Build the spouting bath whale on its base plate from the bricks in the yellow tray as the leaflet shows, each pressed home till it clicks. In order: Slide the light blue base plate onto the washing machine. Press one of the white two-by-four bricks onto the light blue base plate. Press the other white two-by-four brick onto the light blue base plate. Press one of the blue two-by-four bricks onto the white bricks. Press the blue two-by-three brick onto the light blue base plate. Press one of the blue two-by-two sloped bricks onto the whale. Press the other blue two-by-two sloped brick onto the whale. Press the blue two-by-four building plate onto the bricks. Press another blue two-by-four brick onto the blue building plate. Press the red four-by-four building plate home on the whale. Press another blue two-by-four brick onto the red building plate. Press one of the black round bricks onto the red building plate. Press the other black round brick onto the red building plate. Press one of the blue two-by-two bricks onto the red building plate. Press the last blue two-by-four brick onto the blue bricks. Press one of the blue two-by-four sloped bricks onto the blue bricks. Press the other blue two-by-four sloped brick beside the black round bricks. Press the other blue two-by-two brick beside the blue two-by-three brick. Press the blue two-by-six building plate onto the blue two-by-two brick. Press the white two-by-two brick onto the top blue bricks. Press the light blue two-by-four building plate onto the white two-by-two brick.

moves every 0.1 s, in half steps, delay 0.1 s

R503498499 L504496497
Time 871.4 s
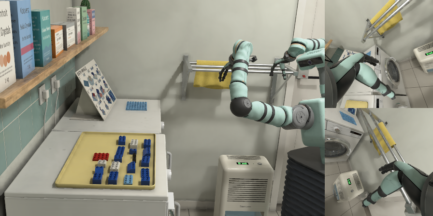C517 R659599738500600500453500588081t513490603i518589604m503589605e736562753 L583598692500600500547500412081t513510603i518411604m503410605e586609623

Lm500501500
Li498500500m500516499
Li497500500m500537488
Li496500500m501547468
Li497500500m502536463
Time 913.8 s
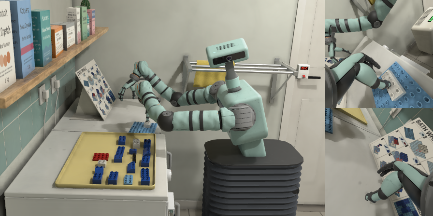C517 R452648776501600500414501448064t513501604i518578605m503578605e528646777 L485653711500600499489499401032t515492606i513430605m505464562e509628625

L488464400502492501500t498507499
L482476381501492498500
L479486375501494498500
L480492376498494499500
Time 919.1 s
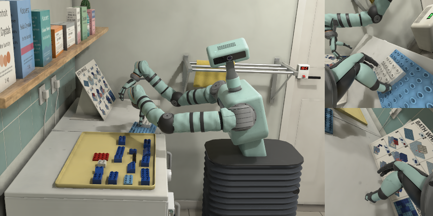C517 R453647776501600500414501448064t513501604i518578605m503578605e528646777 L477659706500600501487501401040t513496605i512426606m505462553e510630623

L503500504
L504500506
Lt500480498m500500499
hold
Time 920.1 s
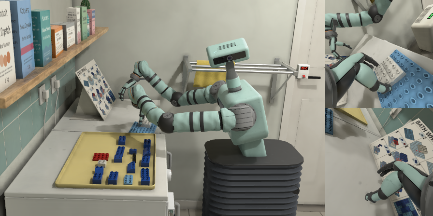C517 R453647776501600500414501448064t513501604i518578605m503578605e528646777 L477659708500600500487501401041t512497604i512425605m505463552e510630625

L504478497t500502500i500499500
L504464500t500496500i500502500m500501510
L504474509t501487500i501510500m500501508
L506490519t501480499i501517499m500500504
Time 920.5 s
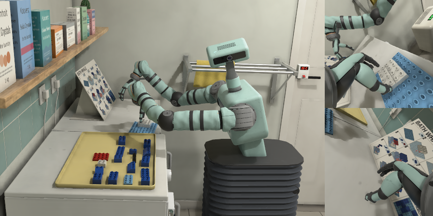C517 R453647776501600500414501448064t513501604i518578605m503578605e528646777 L477654708500600501487501401040t512497604i512425605m505464557e510628625

L505498525t500499500i501500500m500500503
L504498522t500501500i500499500m500500503
L505496512t500503500i500502500m500500503
L504496502t500491499i500514498m500499500
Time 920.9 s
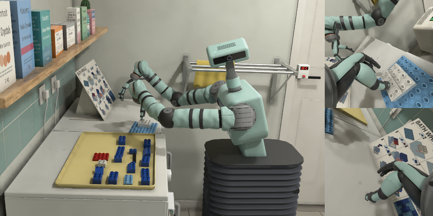C517 R453647776501600500414501448064t513501604i518578605m503578605e528646777 L478654713500600500487500401029t513489604i513432606m505464562e510626630

Lt500499500i500501500m500499500
Lt500497500i500501500
L504498497t500501501i500495501m500500501
L503504499
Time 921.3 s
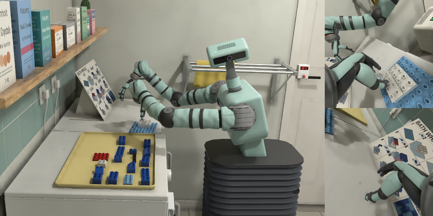C517 R453647776501600500414501448064t513501604i518578605m503578605e528646777 L478654713500600501487501401023t513485604i513437605m505463562e510626631

L503512499
L503518499
L504520497
L502524496
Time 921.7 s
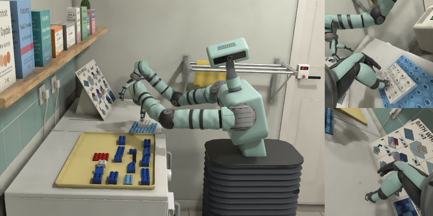C517 R453647776501600500414500448064t513501604i518578605m503578605e528646777 L478656714500600501487501401024t513486605i513436606m505463563e511628631

L499530497t501500500
hold
hold
L497524496503500499500
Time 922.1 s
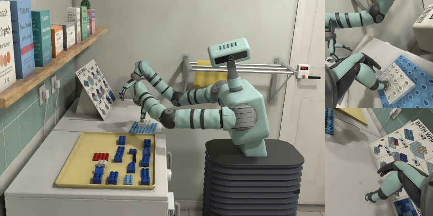C517 R454647776501600500414500448064t513501604i518578605m503578605e528646776 L478657714499600499487499401024t511486604i513436606m505463563e511628632

Lt503499501
L499522497t503499501
L499506497
L498490495t504503501i500497500
L498468490t504510501i500491500
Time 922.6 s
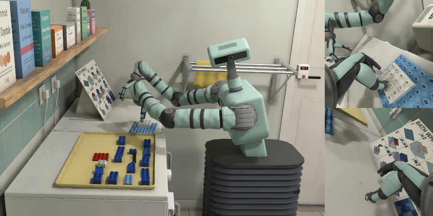C517 R453648776501600500414501448064t513501604i518578605m503578605e528646776 L478657714499600498487498401024t512486604i513436606m505463563e511628632

L497450479504498500500t502517500i500486500
L491452444502494501500t499514500i500487500
L477464408502492501500t498508499
L467478389501492498500
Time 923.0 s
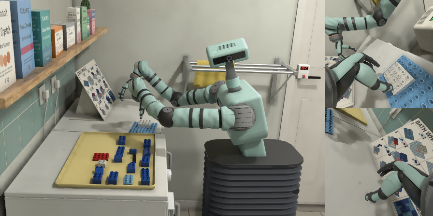C517 R453647776501600500414500448064t513501604i518578605m503578605e528646777 L476650708499600500489500401044t515499605i513423606m505463563e509625626

L462486384501492498500
L464492385500492500500t499500500
L465496383498492499500
L466500382499492497500
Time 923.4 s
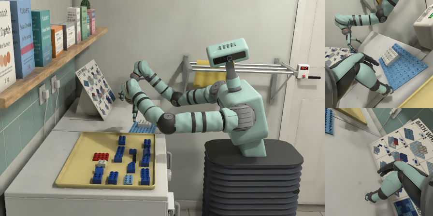C517 R453647776501600500414501448064t513501604i518578605m503578605e528646777 L468646683499600501495501400048t513502604i513420606m505463563e509626607

L466504382498492499500
L466510386498492499500
L469518397498492499500
L479528427500494500500
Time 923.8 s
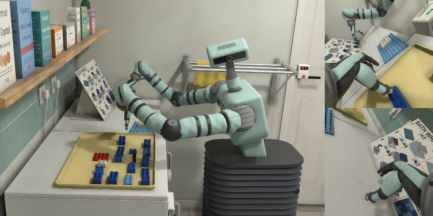C517 R453647776501600500414500448064t513501604i518578605m503578605e528646777 L460648658500600501502501400048t513502604i513420606m505463563e512627592

L490532459500494500500
L497520483
L502504496
L503498499
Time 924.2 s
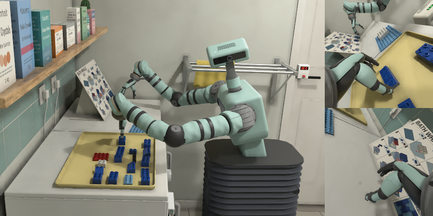C517 R453647776501600500414501448064t513501604i518578605m503578605e528646777 L457654647500600501506501400048t513502604i513420606m505463563e515630587

hold
L503500499
L503508499
L502516501498502499500
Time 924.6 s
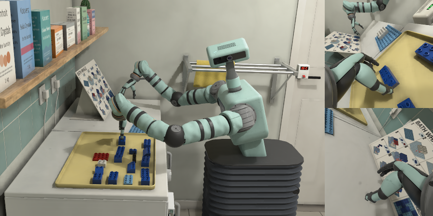C517 R453647776501600500414501448064t513501604i518578605m503578605e528646777 L457654647500600501506501400048t513502604i513420606m505463563e515630587

L502520501
L503520499t500497500i500501500
L503514499t500492500i500507500
L503506499t500495500i500510500
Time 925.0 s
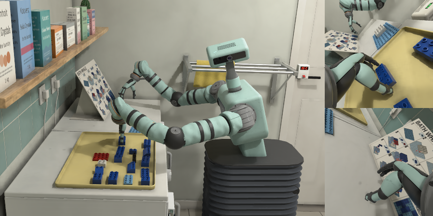C517 R453647776501600500414501448064t513501604i518578605m503578605e528646777 L456659647500600500505500400046t513500605i513420606m505463563e515633587

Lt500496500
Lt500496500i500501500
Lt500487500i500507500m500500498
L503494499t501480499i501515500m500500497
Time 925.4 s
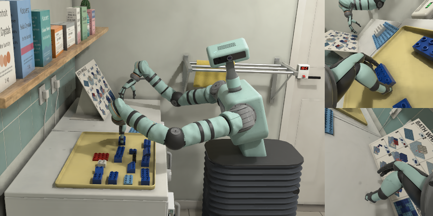C517 R453647776501600500414501448064t513501604i518578605m503578605e528646777 L456660648500600500505500400041t513498604i513425606m505463563e515633587

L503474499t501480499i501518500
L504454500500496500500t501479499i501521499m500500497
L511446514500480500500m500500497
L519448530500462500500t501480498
